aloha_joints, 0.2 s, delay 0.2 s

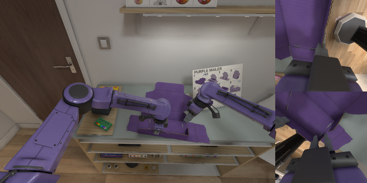R joints 98 35 73 75 -39 -93 11, 577 -164 928, -11 20 -97, 78 -59 -21, 23. L joints 99 13 67 88 -57 -82 9, 489 -1 871, 1 0 -100, -100 -7 -1, 3. Torso joints 741. Base. Head 14 41. Camera 131 21 1466, 74 19 -65, 24 -97 0
[1.734, 0.235, 1.164, 1.538, -0.990, -1.434, 0.156, 0.03, 1.718, 0.603, 1.267, 1.307, -0.679, -1.624, 0.198, 0.25, 0.741, 0.000, 0.000, 0.000, 0.247, 0.707]

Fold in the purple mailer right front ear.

[1.724, 0.234, 1.162, 1.532, -0.994, -1.431, 0.145, 0.00, 1.699, 0.513, 1.314, 1.233, -0.845, -1.717, -0.346, 0.33, 0.741, 0.000, 0.000, 0.000, 0.246, 0.707]
